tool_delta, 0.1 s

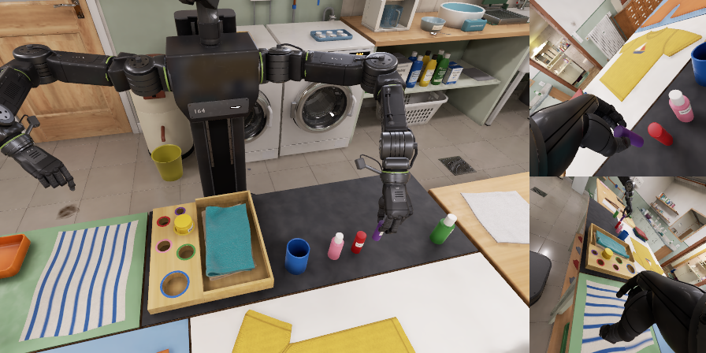R -519 543 538, 0 100 0, 93 0 -37, 33, tips 13 8 104, 13 70 105, 6 37 62, -8 34 55, -18 33 50. L 308 590 451, 0 100 0, -5 0 100, 13, tips 13 -25 105, 20 -50 105, 5 -50 106, -8 -35 48, -18 -34 44. Base. Camera 715, 1 69 73, 100 -2 0

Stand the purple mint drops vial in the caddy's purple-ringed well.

R500500500500500500499t500499500i500500500m500500500l500500500 L541511461500500511487t501487496i499505499m500507497r500500500l500500500 B500500500
